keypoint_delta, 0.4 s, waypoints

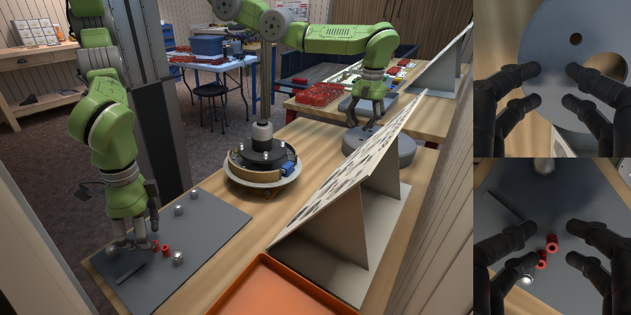R -212 403 359, 0 100 0, -10 0 100, 26, tips 18 -21 146, 18 21 147, -18 22 146, -18 -22 146. L 395 367 773, 0 100 1, 76 0 -65, 22, tips 19 19 146, 18 -18 147, -18 -19 147, -18 18 147. Base. Camera 450, -3 53 85, 100 5 0

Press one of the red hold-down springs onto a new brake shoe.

R500522500500500494500500503t500500500i500500500m500500500r500500500 L500500500540500465460499534t500528500i500471500m500471500r500529500 B500500500
